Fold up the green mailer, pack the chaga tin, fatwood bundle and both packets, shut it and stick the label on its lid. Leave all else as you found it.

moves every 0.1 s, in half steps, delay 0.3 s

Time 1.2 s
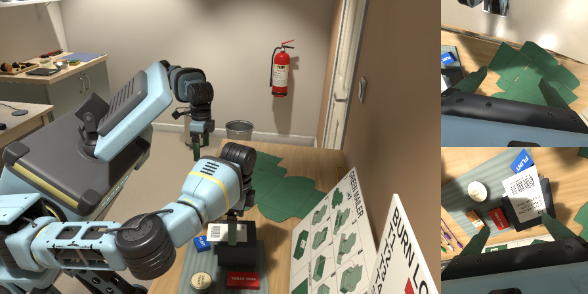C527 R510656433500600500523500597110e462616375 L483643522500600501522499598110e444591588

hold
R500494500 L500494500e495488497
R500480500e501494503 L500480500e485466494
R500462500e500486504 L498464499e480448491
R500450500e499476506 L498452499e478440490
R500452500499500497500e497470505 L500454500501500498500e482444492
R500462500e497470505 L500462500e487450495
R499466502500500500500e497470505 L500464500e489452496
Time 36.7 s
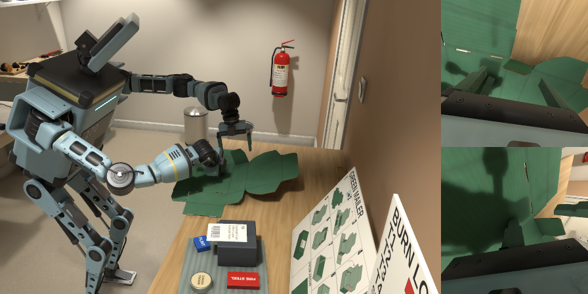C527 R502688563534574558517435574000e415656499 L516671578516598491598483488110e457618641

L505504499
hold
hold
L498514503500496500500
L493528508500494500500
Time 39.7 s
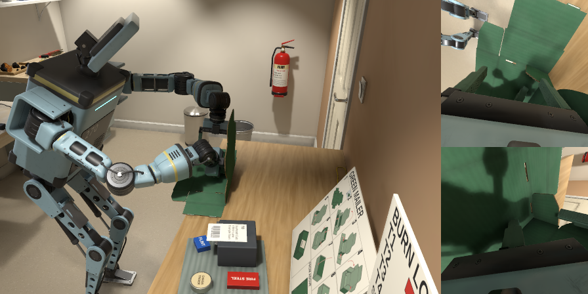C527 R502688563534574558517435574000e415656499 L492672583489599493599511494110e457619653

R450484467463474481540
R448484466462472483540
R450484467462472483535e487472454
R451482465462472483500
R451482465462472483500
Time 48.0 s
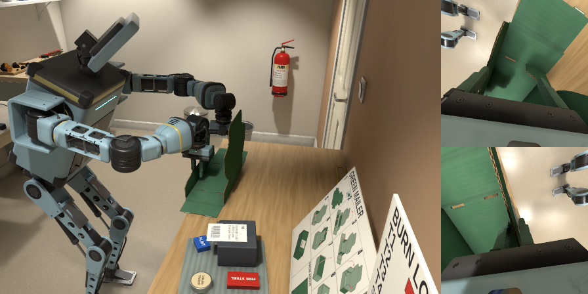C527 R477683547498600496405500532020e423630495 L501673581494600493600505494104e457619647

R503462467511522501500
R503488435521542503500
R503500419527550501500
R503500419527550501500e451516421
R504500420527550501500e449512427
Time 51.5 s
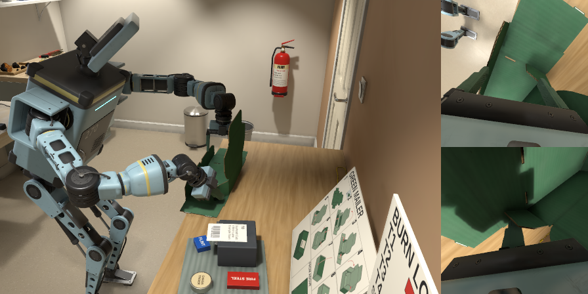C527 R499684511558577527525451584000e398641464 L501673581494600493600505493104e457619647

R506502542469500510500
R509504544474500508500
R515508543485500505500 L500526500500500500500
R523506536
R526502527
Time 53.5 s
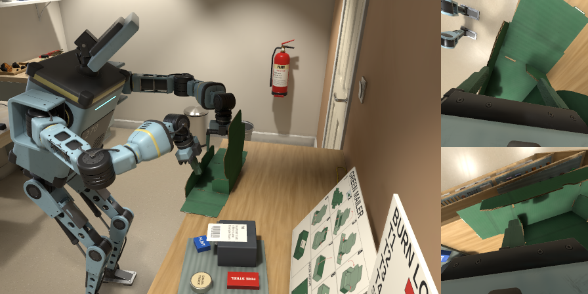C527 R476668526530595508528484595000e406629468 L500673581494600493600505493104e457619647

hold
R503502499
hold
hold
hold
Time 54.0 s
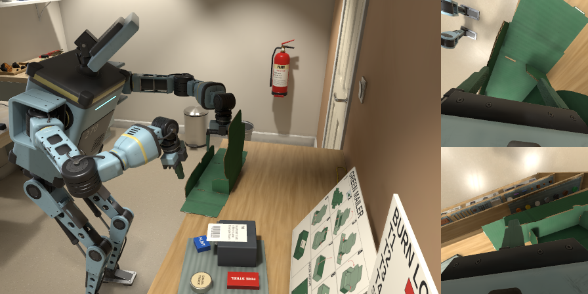C527 R463670522519597513528482594000e399630462 L500673581494600493600505493104e457619647

R504502498
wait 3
R503526499
R504552498e496516500
R504560498499498502500
R506554497
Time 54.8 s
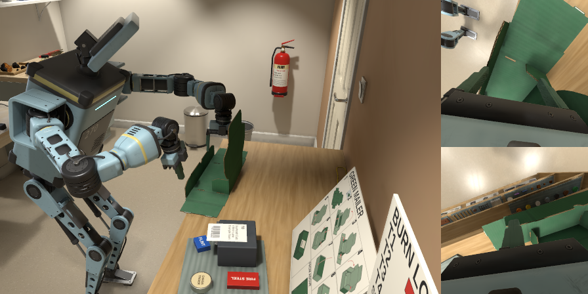C527 R463670522519597513528482594000e399630462 L500673581494600493600505493104e457619647

R516540496502500501500
R527526490502500504500
R532510488501498505500
R533502491501498505500
R538500494501500505500
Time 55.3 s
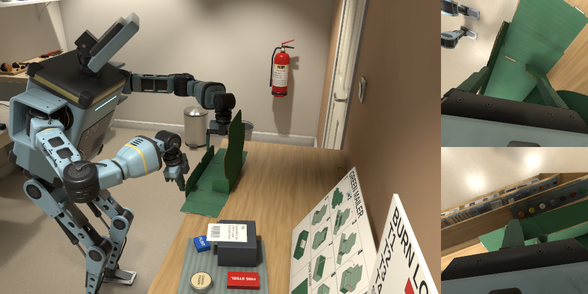C527 R465683521518598513528483594000e398636463 L500673581494600493600505493104e457619647

R544500500502500508500
R543500509502498508500
R543500518502498508500
R540500527502498508500
R535500536501500507500
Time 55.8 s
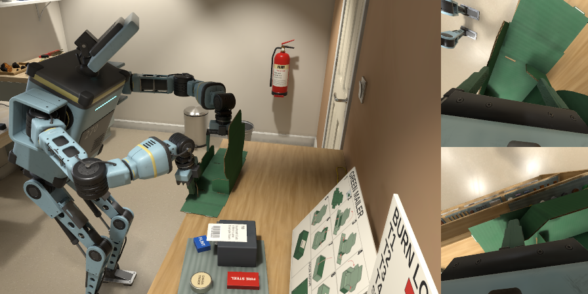C527 R474684519512598515528482594000e404636468 L500673581494600493600505494104e457619647

R525502537501500503500
R517502535e519494527
R510502535e516492521
R505502540
R497502537
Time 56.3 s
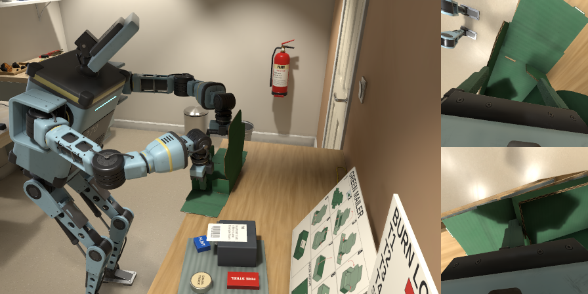C527 R483684527505598517528483594000e414635480 L501673581494600493600505494103e457619647

R491502536
R484504532
R483504525
R502502497
R523494472
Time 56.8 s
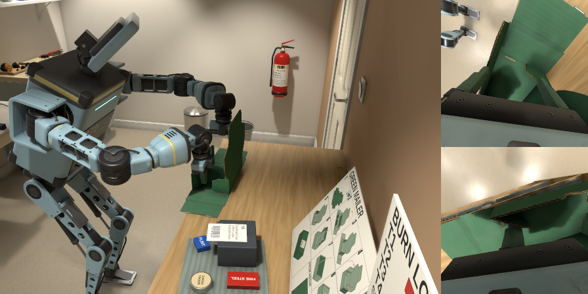C527 R483684537505598517528482594000e417634484 L500673581494600493600505494104e457619647

R528460470503502495500
R519426479508504486500
R503420470509506484500
R488434456509506484500
R471464442509504484500e441494425
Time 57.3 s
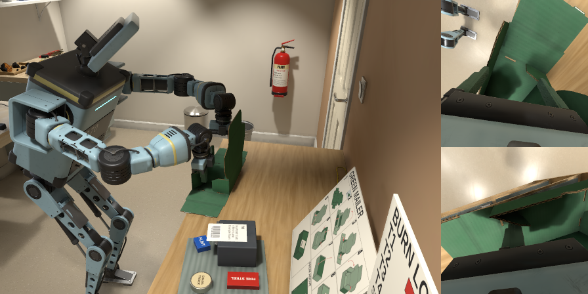C527 R484681536507598518528481594000e417633484 L501673581494600493600505494103e457619647

R456496431509504484500e423506417
R449512427509504484500
R451518428509504484500
R456530431509506484500
R460546436509506484500
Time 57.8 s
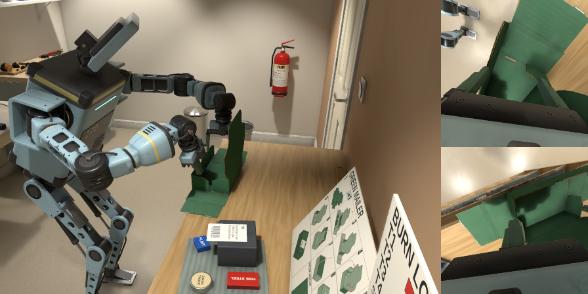C527 R479667522524594525529469591000e404630466 L500673581494600493600505494104e457619647

R466558442509504484500
R472564445509504484500
R473566446509504484500
R474562448508504486500
R483540470505504491500
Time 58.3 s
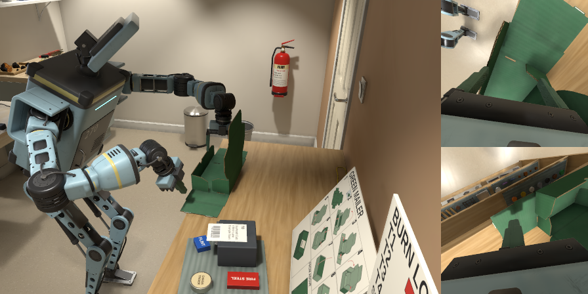C527 R466676504539587531527457586000e378636450 L500673581494600493600505494104e457619647

R496514491
hold
hold
hold
hold
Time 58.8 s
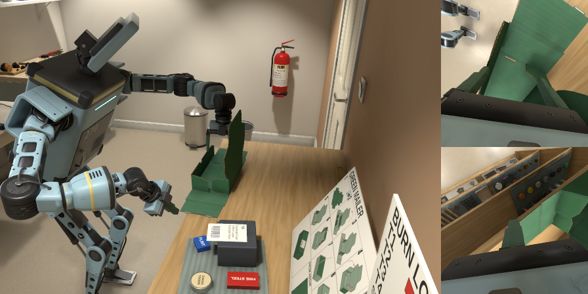C527 R460688494549580534525450583000e363637446 L500673581494600493600505494104e457619647

hold
R502502501
hold
Re501492498
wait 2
R505526499
R508548498
R508556498
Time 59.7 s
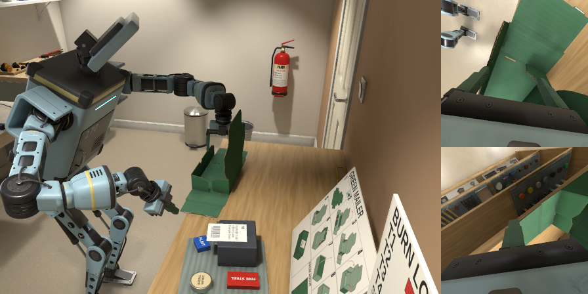C527 R460688494549580534525450583000e363636446 L500673581494600493600505494104e457619647

R508552498
R511532509
R513510521
R516502525
R514498524
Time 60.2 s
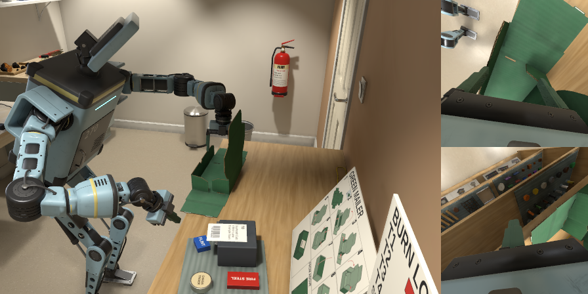C527 R461699494549580534525450583000e365641447 L500673581494600493600505494104e457619647

R509478512503500499500
R502456504505500499500
R502446501506500497500
R509442505506502494500
R532440504507504492500
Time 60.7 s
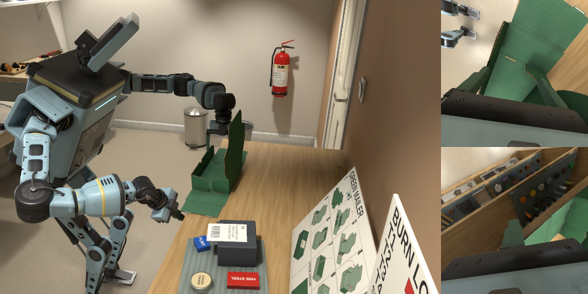C527 R464698499549580535524449583000e368643449 L500673581494600493600505494104e457619647

R557438505506504490500e533492507
R574442508500504491500e554492515 L503524499501502498500
R580446513494506494500 L504522500501504494500
R583450520489506496500 L505520499500504491500
R581450528484506496500 L504518500499502493500
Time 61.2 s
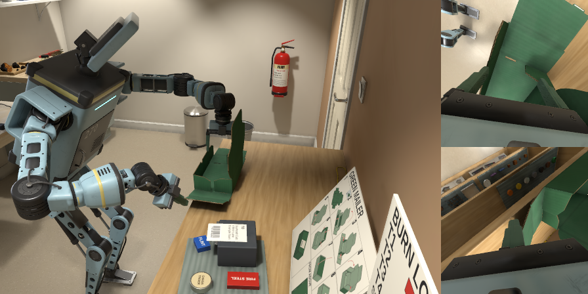C527 R470682501555575538523443579000e370639448 L500673581495600493600505495104e457619647

R558454544481506496500
R534460558480506495500
R522468566478506494500
R520480566478506494520e554486538
R519500552482504495500 L505516503e500498504
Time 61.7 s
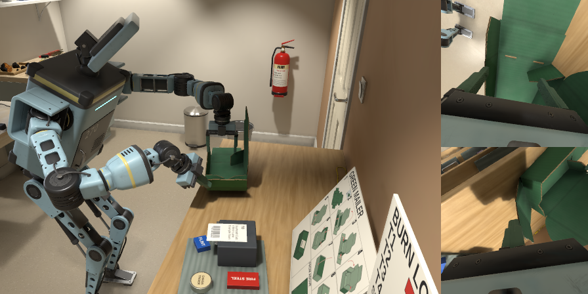C527 R490668507560576526524451584000e390637457 L501673581499600493600501495103e457618648

R518516533490504494540
R514528520495502497528
R512534516
R514540520
R517546523
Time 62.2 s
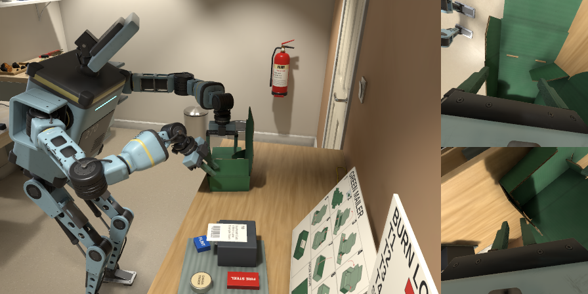C527 R495664522565575510526465590032e403635466 L501673581498600493600501495103e457618648

R512544519
R508538509496500502500
R502548504484500507500
R503562502472500512503
R503574502462500518500
